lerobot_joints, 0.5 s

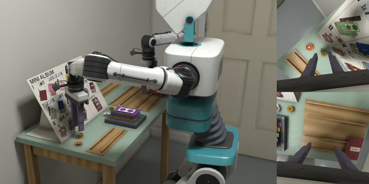R joints 89 69 -85 134 93 -93 69, 325 -261 69, 0 0 -100, -8 -100 0, 90. L joints 111 38 -120 95 -74 72 -75, 492 207 45, 0 -1 -100, 82 -58 0, 41. Torso joints 295. Base. Camera -188 1409 728, 30 -88 -36, -95 -32 0
{"right_j1.pos": 89.4, "right_j2.pos": 69.3, "right_j3.pos": -84.6, "right_j4.pos": 134.0, "right_j5.pos": 93.1, "right_j6.pos": -93.4, "right_j7.pos": 69.2, "right_grip.pos": 70, "left_j1.pos": 110.8, "left_j2.pos": 37.6, "left_j3.pos": -120.1, "left_j4.pos": 94.5, "left_j5.pos": -74.0, "left_j6.pos": 72.2, "left_j7.pos": -75.4, "left_grip.pos": 32, "t1.pos": 294.5, "forward.pos": 0.0, "left.pos": 0.0, "turn_left.pos": 0.0}

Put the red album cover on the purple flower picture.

{"right_j1.pos": 86.2, "right_j2.pos": 91.6, "right_j3.pos": -83.0, "right_j4.pos": 130.4, "right_j5.pos": 91.8, "right_j6.pos": -92.4, "right_j7.pos": 43.3, "right_grip.pos": 70, "left_j1.pos": 110.9, "left_j2.pos": 37.5, "left_j3.pos": -120.1, "left_j4.pos": 94.5, "left_j5.pos": -74.0, "left_j6.pos": 72.2, "left_j7.pos": -75.3, "left_grip.pos": 32, "t1.pos": 294.5, "forward.pos": -0.2, "left.pos": 0.0, "turn_left.pos": 0.0}
